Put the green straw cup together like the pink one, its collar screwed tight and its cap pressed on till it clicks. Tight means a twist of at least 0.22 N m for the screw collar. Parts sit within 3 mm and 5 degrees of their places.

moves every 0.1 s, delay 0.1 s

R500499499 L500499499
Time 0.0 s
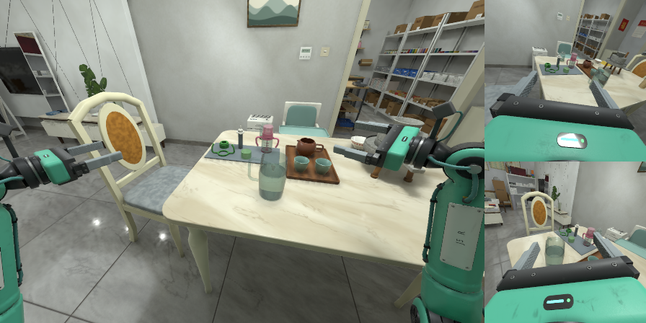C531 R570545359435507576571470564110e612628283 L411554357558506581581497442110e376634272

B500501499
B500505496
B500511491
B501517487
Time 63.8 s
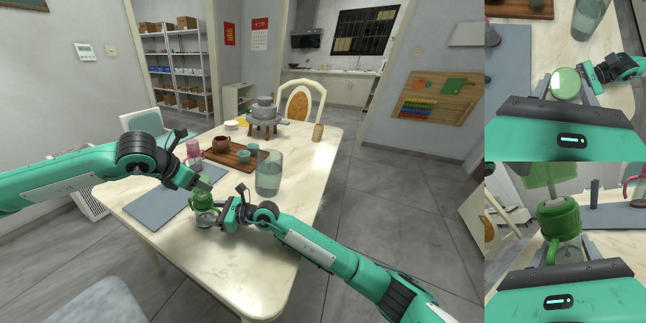C531 R467613355406521526526500597064e596625295 L471585357545575547572500431058e361563302

L500505499
L500511498
L500512498
L500510498
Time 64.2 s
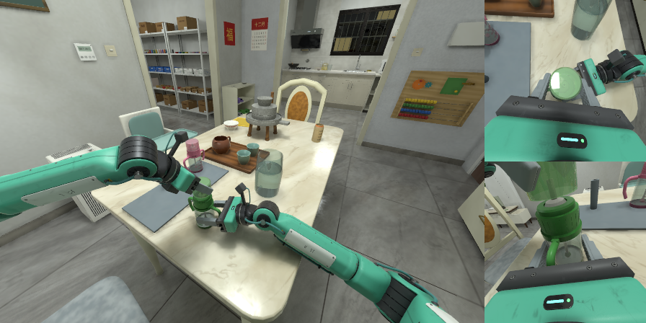C531 R467613355406521526526500596064e596625295 L471588357545575547572500431058e360564302

L501511498
L501511498
L501510499
L501512499
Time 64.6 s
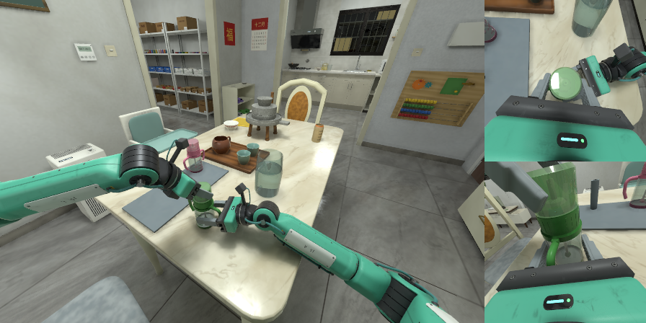C531 R467613355406521526526500597064e597625295 L471592357545575548572501431058e360566301

L502512499
hold
hold
L502504499
L502500499
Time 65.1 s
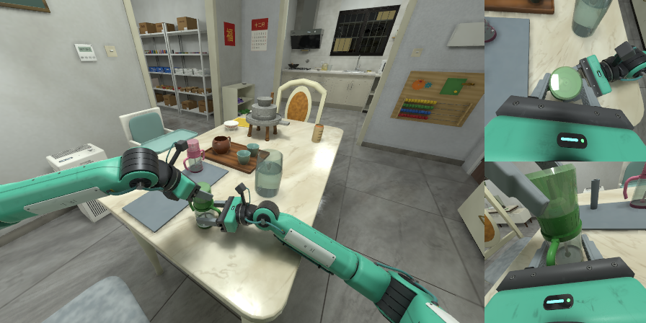C531 R467613355406521525526500597064e596625296 L470593357546574549572500431058e359567300

L502497499
L502494498499500500500
hold
hold
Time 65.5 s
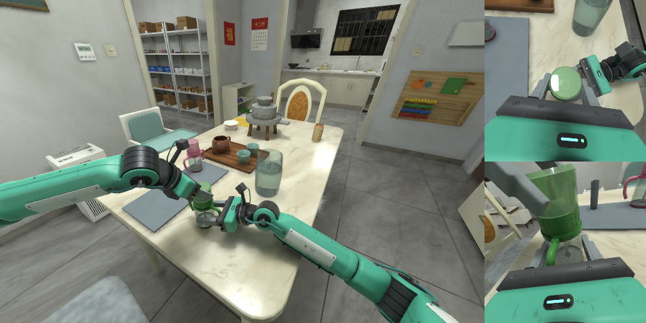C531 R467612354405520525526501597064e596625295 L471592357545575548572500431058e360567301

hold
L501499498
R501502499501500499516 L501501498500500499516
L501501498
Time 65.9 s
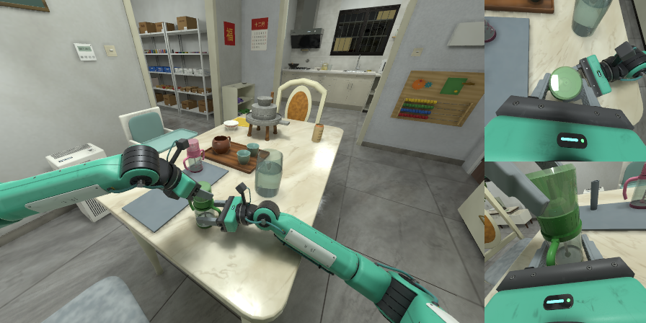C531 R467612354405521525526500597064e597625295 L471593357545575548572500431059e360567301

hold
hold
R502498499500500500512 L500498499500500500511
R510496497 L495491494e497492495
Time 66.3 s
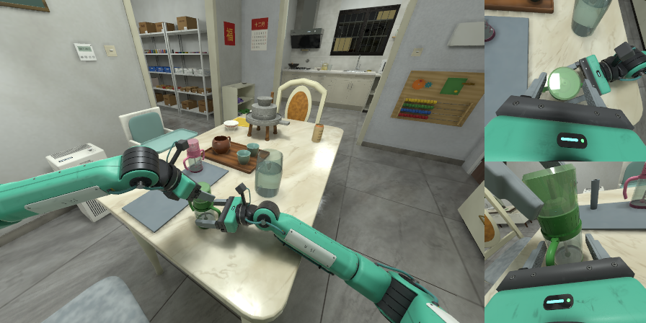C531 R467613354406521525526500597090e597625295 L471593357546575548572500431083e360567300

R519495494 L490482488e492490489
R525494492 L488475485e492490488
R527492492 L489472486
R526489493 L490466489
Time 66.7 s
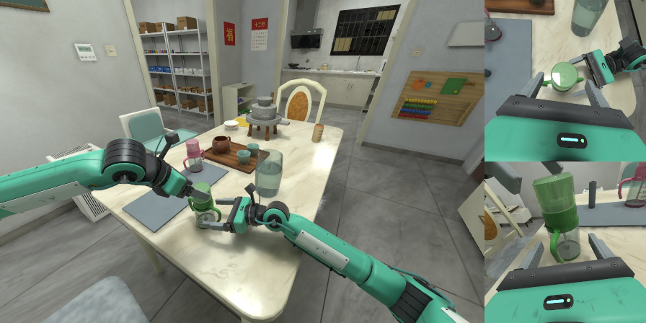C531 R475611352406521526526499597092e603624293 L466585352546575548572500431085e357564296

R522485493 L492464491499500501500
R518478494 L495471494
R515474495 L497481496
R511478497 L499490497
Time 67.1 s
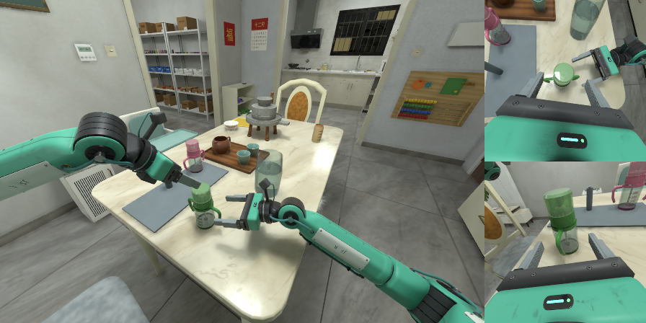C531 R484603350406521526526500597092e611621290 L463572349546575547572500431085e355559294

R507486497
R504493498
hold
hold
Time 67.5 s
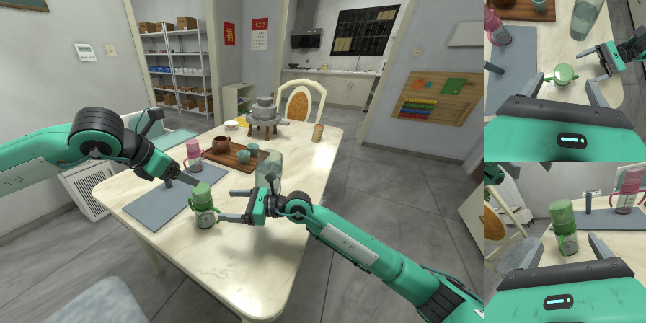C531 R487599349406521525526500597092e614618291 L463571349546576547572500431085e355559294

hold
hold
hold
hold
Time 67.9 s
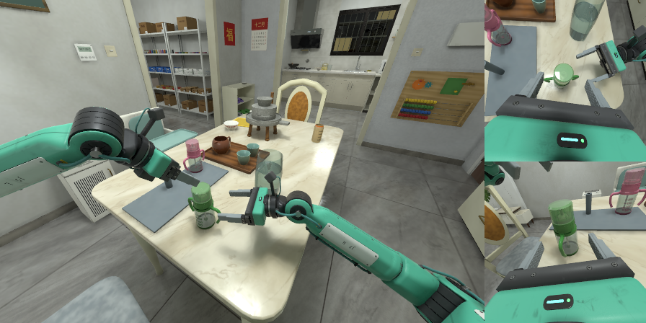C531 R487599349406521525526500597092e614618291 L463571349546575547572500431085e355559294

hold
hold
